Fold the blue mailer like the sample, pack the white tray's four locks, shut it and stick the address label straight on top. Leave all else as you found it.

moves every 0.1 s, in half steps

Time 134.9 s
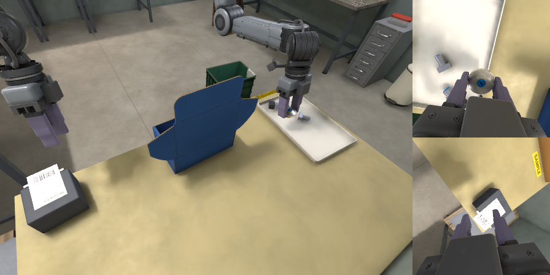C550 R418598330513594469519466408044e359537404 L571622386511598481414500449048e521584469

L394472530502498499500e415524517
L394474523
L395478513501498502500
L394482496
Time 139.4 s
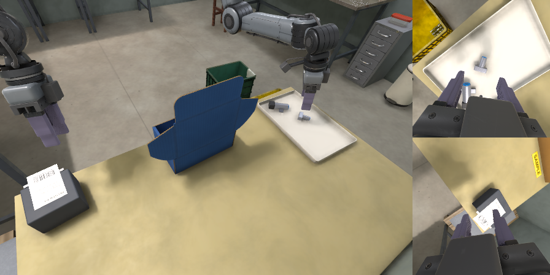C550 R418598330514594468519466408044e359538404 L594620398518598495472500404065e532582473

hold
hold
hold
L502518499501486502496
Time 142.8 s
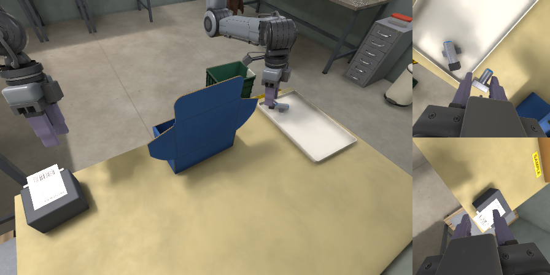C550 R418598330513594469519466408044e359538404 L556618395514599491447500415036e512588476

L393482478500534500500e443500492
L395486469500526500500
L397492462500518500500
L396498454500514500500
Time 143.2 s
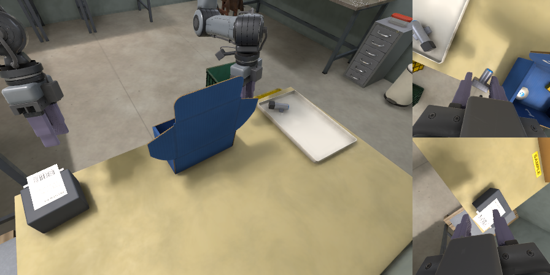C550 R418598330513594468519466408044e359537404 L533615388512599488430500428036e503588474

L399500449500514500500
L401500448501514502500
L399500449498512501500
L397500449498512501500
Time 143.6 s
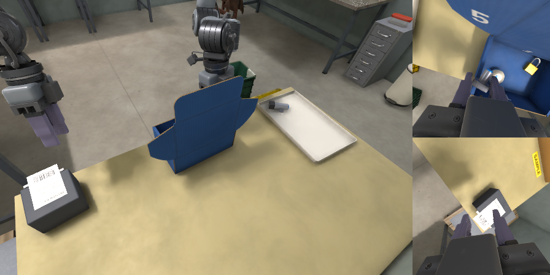C550 R418598330513594468519466408044e359537404 L510615377511599487423500436036e501585468

L400500451498514501500
L402500450498514501500
L404506451500512500500
L414518457500512500500
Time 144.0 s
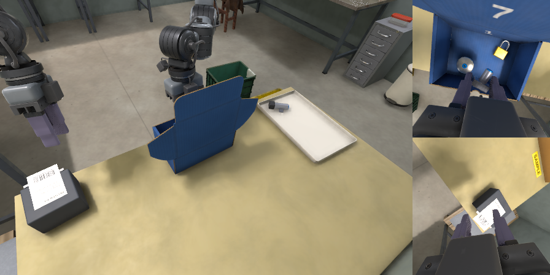C550 R418598330513594468519466408044e359537404 L488616366510598486417501444036e499580458

L446552474
L479584492
L500588500
L502570499
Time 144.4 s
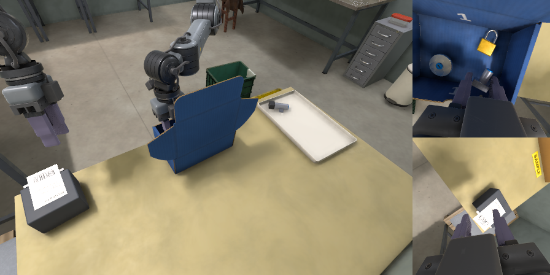C550 R418598330513594469519466408044e359537404 L481631363510598486416501446036e502578455

L502546499
L500526500498500501513e509498495
hold
L502502499
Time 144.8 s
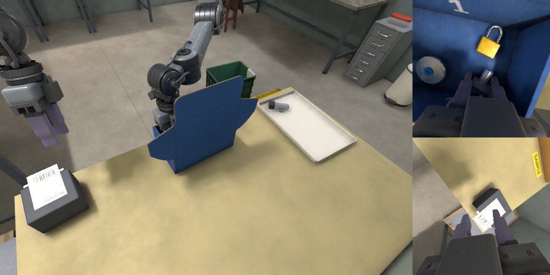C550 R418598330513594468519466408044e359538404 L481638363510598485416500446036e504578454

hold
hold
hold
hold
hold
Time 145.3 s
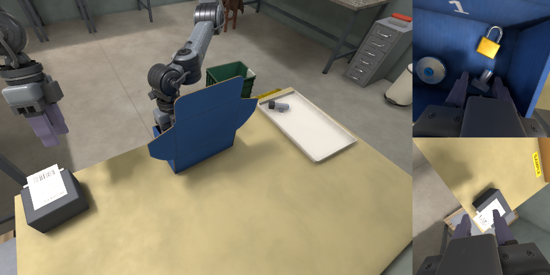C550 R418598330513594468519466408044e359537404 L481638362510598485416500446049e504578454

L500480500
L500456500
L500426500
L505408503502500499504
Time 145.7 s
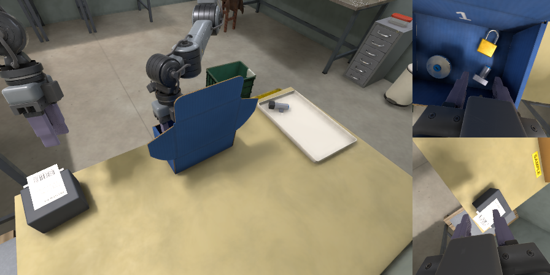C550 R418598330513594468519466408044e359537404 L481628363510598484416500446049e501578455

L525420513502498499500
L552448526500496500511
L578476539500492500500
L595492547500490500507
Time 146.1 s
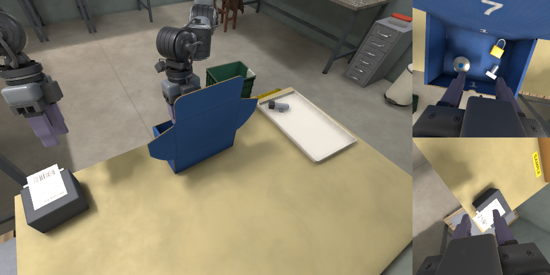C550 R418598330513594469519466408044e359537404 L491615368510598485417499444060e499582460

L600498549499490498500
L598500550499490498506
L598500550501490498500e506516534
L600502547501490498505
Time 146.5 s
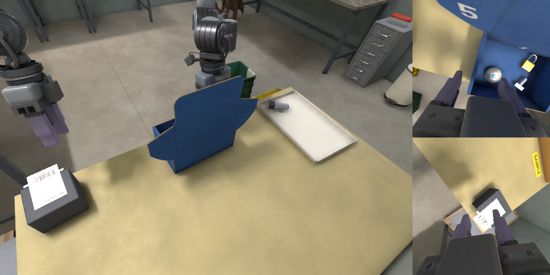C550 R418598330513594469519466408044e359538404 L511615378511598485421500438073e501586470

L600502547500490500500
L598504550500490500500
L598506550499492498500
L598508548499490498500
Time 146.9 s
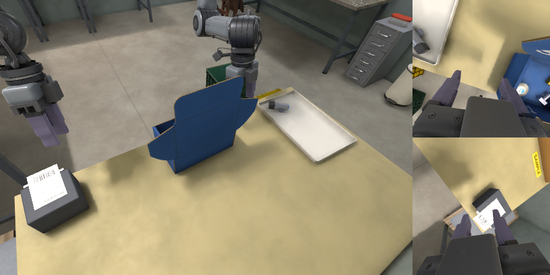C550 R418598330513594468519466408044e359538404 L536616390513598486426500432078e503589476

L598510548499490498500
L598512548499490498500
L600512547499490498500e519500507
L598512548499492498500
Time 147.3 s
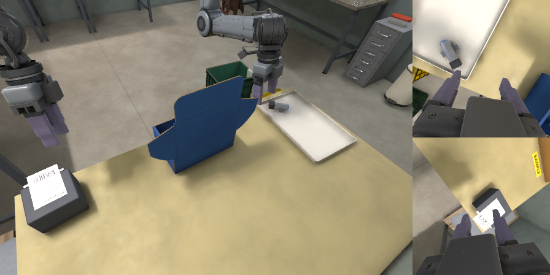C550 R418598330513594468519466408044e359538404 L558619401514598486432500427078e507590479

L598510548499492498500
L591510546499490498500
L557506529
L517502507500498500500
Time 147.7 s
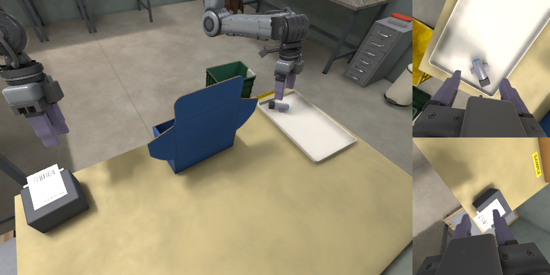C550 R418598330514594469519466408044e359538404 L576621410516598487436500423078e513589480

L499500498
hold
L500500500500498500492
L494506500500488500500
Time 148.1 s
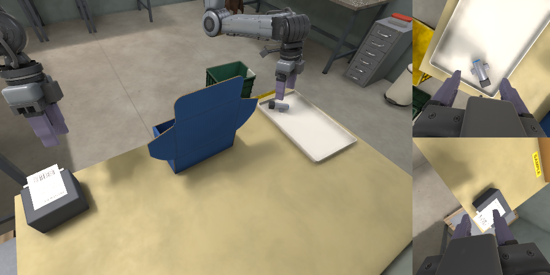C550 R418598330513594468519466408044e359538404 L576621410516598487437500423078e513589480

L487514500501476502478
L483522499501464502500
L481528499501456502478
L479528500501454502500
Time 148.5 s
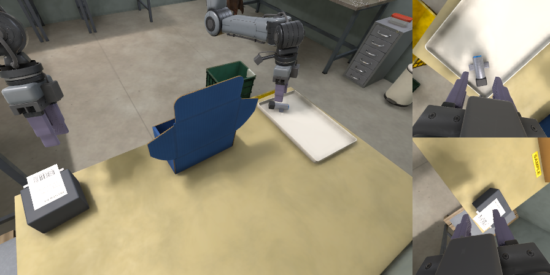C550 R418598330513594468519466408044e359538404 L572625409517598492459500409042e515590485

L479530500501456502496
L485536498501468502500
L492542500501482502500
L496538499
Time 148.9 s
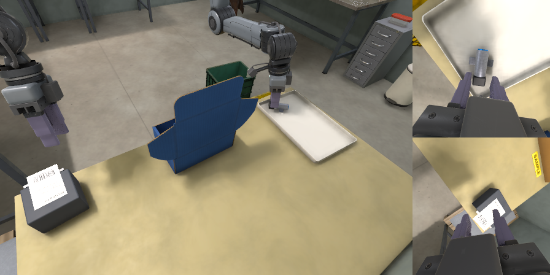C550 R418598330513594468519466408044e359538404 L569633409518598497483500402038e519590489

L498532499500498500462
L500520500
hold
hold
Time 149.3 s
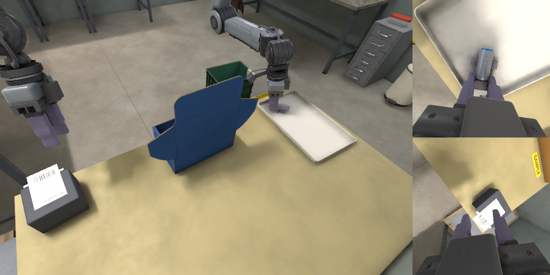C550 R418598330513594468519466408044e359537404 L569637409518598497484500401026e520590490

hold
hold
L496480501
L493452498500506500500
L485442486498522499500
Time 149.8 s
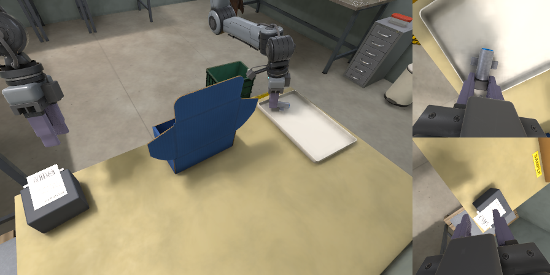C550 R418598330513594469519466408044e359538404 L568634409517598497483500401026e518591489

L474450476497540497500
L464462471496552495500
L459470468496558495500e468498478
L457474467496558495500e467498474
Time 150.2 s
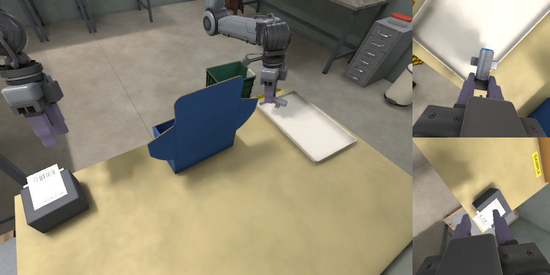C550 R418598330513594469519466408044e359537404 L561623403517598487448498415026e512591485

L457476467496558495500
L456478465496558495500
L454478464496558495500
L449478461496558495500
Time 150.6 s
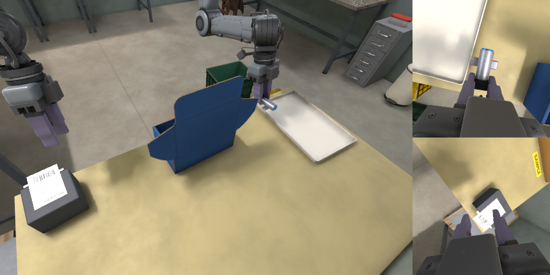C550 R418598330513594469519466408044e359537404 L551618396513597478415499447026e504590480

L442482461497554497500
L435486457499548498500
L427488451504540499500
L416492442506534500500
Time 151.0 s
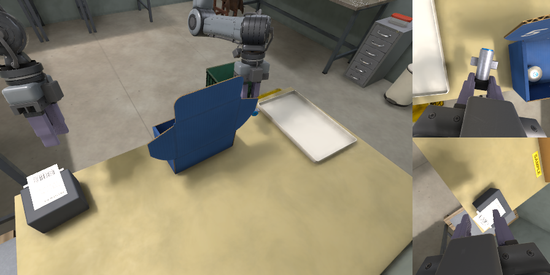C550 R418598330513594468519466408044e359537404 L536615386506596474402501482026e498587472

L406496436506532500500
L399498434506532500500
L399498434507532502500
L401500434507532502500
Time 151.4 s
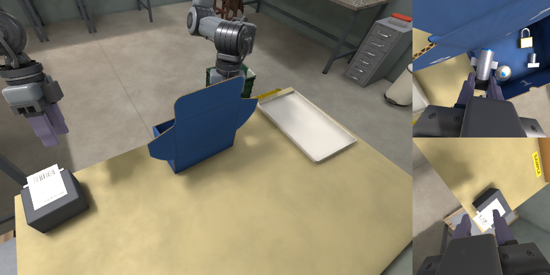C550 R418598330513594468519466408044e359537404 L514615372500598480400501507026e497583462

L408508438504528501500
L437544458502518501500
L471580481501508502500e552494491
L495590497e557500502
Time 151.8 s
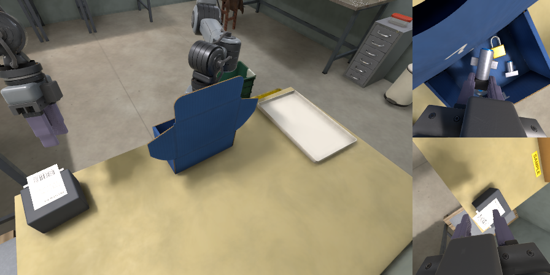C550 R418598330513594468519466408044e359537404 L500625362497598483402500522026e504578455

L502578501e544502508
L502554499e527502507
L502530499498500501513e514502504
L502522506
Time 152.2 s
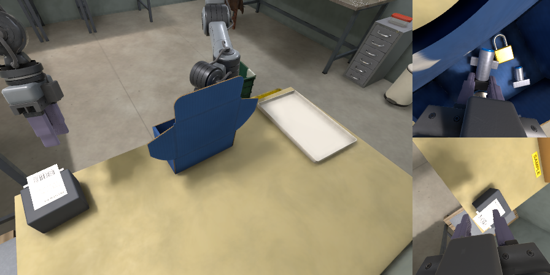C550 R418598330513594468519466408044e359537404 L500636361495598481403500522027e510579456

hold
L501508504
hold
hold
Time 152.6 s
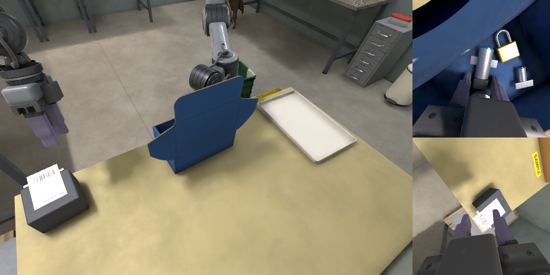C550 R418598330513594469519466408044e359538404 L500638362496598482402500522039e511579457

hold
hold
hold
hold
R500502500 L500494500
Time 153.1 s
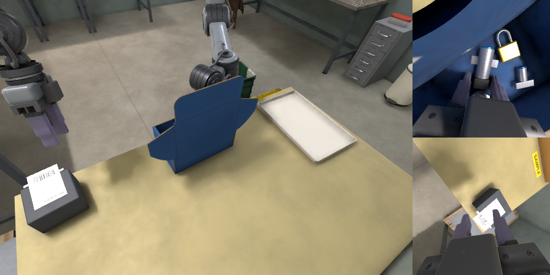C550 R418598330513594468519466408044e359538404 L500638362496598482402500522039e511579457

Re501492502 L500486500e498486499
Re499486504 L500478500e499472498
Re500482506 L500472500e502466499
Re502482506 L500468500e500466500
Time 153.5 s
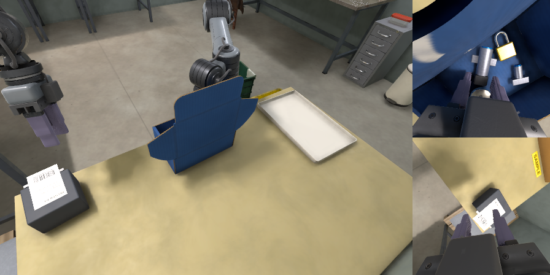C550 R418598330513594468519466408044e359535405 L500633362496598482402500522039e511574457

Re502480506 L500466500e499464498
Re502478506 L500466500e499466498
R500500500e501480504 L500470500e500470500
Re501486504 L500478500e500476500
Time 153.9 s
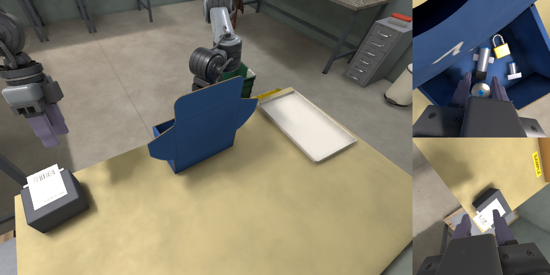C550 R418598330513594469519466408044e359530406 L500625362496598482402500522039e511567457

L501486502e499484498
Le499492498
L500498500
hold
hold
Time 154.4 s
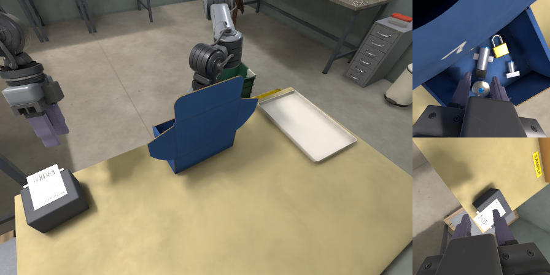C550 R418598330513594469519466408044e360529406 L500624362496598482402500522039e511565457

L500478500
R500498500 L500456500500502500500
L499456498499514496500
L499466498496526493503
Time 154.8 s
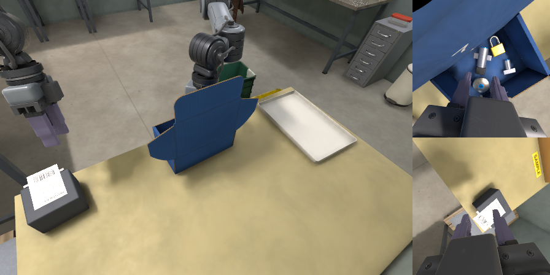C550 R418598330513594468519466408044e360529406 L500618362496598482403500524039e508565456

L501482498493538490500
L501494498492546488505
L502500499493542490500
L500500500494532493500
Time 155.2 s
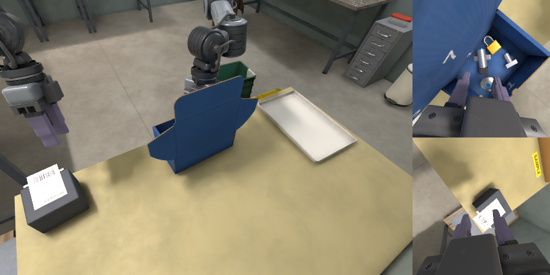C550 R418598330513594468519466408044e360529406 L500614361498597477417511554044e512564456

L500500500497518497500
hold
hold
hold
B500499501
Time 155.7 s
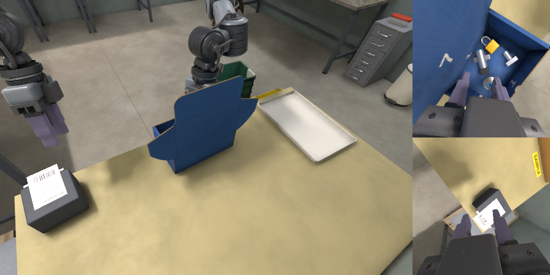C550 R418598330513594468519466408044e360529406 L500614361498597476421513560044e513564456

B501495509
B503488525
B506480541
B508473554
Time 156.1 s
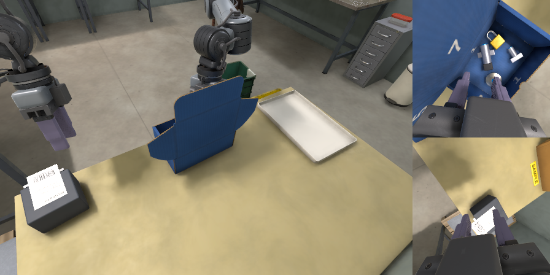C550 R426598327516594470526466409044e362529399 L506614364499597476417513555044e511564459

L498500498 B509468562
B510467566
B509469563
B508472555
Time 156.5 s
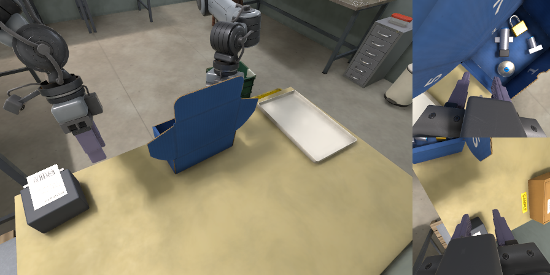C550 R445598321521594473541466415044e371529378 L516614371503597476409513540044e505564467

B506478544
B504486528
B502495511
hold
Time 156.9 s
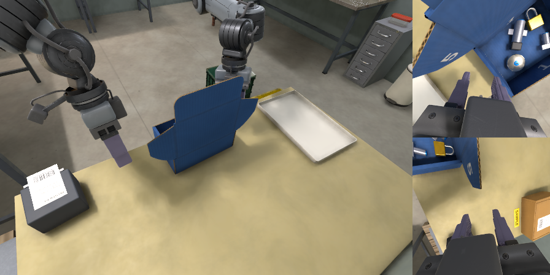C550 R458598318524594475550466420044e376529369 L524614377506597476405513529044e502564470

hold
hold
hold
hold
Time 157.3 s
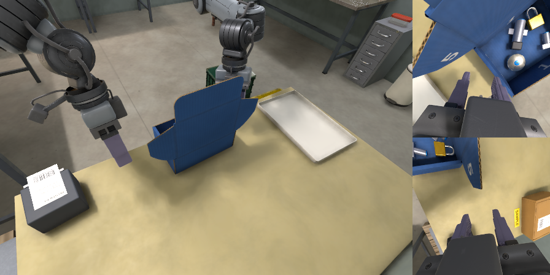C550 R458598318524594475550466420044e376529370 L524614377506597477405513529044e502564470

hold
R504500502 L514488507500514494500
R508500503 L531476514499530488500
R512500505 L547464519497542484500e514498507
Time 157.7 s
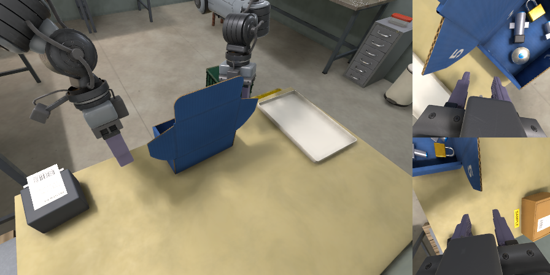C550 R459598319524594475550466420044e377529370 L528611379509596475412519543044e504564471

R514500507 L553458524499550482500e502502506
R512502507500498500500 L551456523499554480500e494504504
R512502505 L551458520497552480500e494504500
R514500505 L548464501499542482500e511494493
